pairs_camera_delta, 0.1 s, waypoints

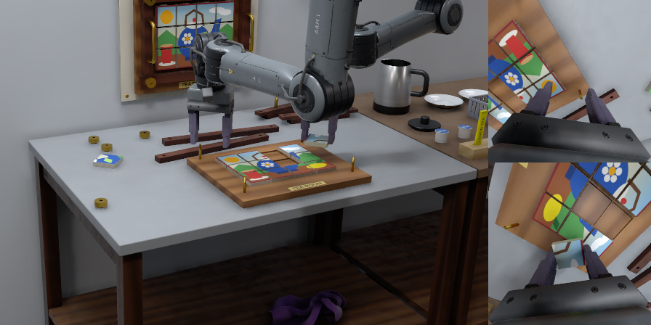R 174 -62 1907, -3 93 37, -96 -14 25, 52. L -76 -52 1834, -3 93 37, -97 -11 21, 64. Base. Camera 707, 3 -93 -37

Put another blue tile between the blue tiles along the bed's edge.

R: position x=-98 y=+3 z=-5 rotation rx=-1.5 ry=+38.1 rz=+15.0 grip=-10 | L: position x=-110 y=-8 z=+9 rotation rx=+1.1 ry=-38.6 rz=-14.8 | base forward=+0 left=+1 turn_left=+0.0
